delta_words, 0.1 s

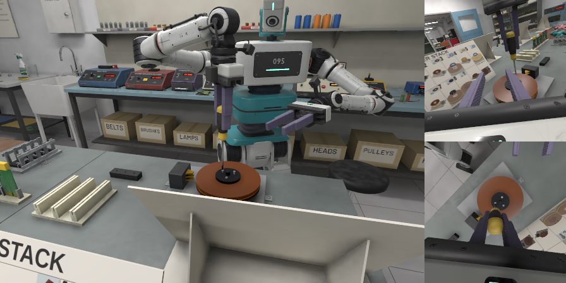R 28 231 636, 0 100 1, 43 1 -90, 29. L 191 254 655, -82 16 -55, -54 10 84, 52. Base. Camera 463, 0 41 91, 100 1 0

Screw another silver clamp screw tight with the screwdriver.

R right 1 up 1 near 1 ccw 29 close 9 L right 0 tipaway 0 B500500500
